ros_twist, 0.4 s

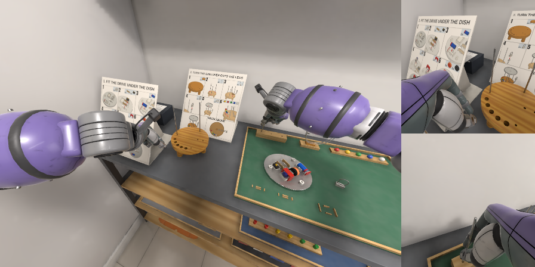R 688 -292 85, 36 17 -92, 41 -91 -1, 0, tips 14 37 124, 16 57 126, 7 44 69, -10 40 61. L 512 129 118, 27 -42 -87, -84 -55 0, 0, tips 15 -38 124, 16 -55 125, 6 -43 74, -10 -40 66. Base. Head 0 39. Camera 186 0 426, 78 0 -63, 0 -100 0

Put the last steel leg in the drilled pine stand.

right_twist: {linear: {x: 0.000, y: 0.000, z: 0.000}, angular: {x: 0.00, y: 0.00, z: 0.00}}
right_gripper: {position: 0.007}
right_thumb: {thumb_x: 0.001, thumb_y: -0.006, thumb_z: 0.000}
right_index: {index_x: -0.001, index_y: 0.007, index_z: 0.000}
right_middle: {middle_x: 0.000, middle_y: 0.000, middle_z: 0.011}
right_ring: {ring_x: 0.000, ring_y: 0.000, ring_z: 0.011}
left_twist: {linear: {x: 0.000, y: 0.000, z: 0.000}, angular: {x: 0.00, y: 0.00, z: 0.00}}
left_gripper: {position: 0.000}
left_thumb: {thumb_x: 0.000, thumb_y: 0.000, thumb_z: 0.000}
left_index: {index_x: 0.000, index_y: 0.000, index_z: 0.000}
left_middle: {middle_x: 0.000, middle_y: 0.000, middle_z: 0.000}
left_ring: {ring_x: 0.000, ring_y: 0.000, ring_z: 0.000}
cmd_vel: {linear: {x: 0.000, y: 0.000}, angular: {z: 0.000}}
head: {pan: 0.00, tilt: 0.00}
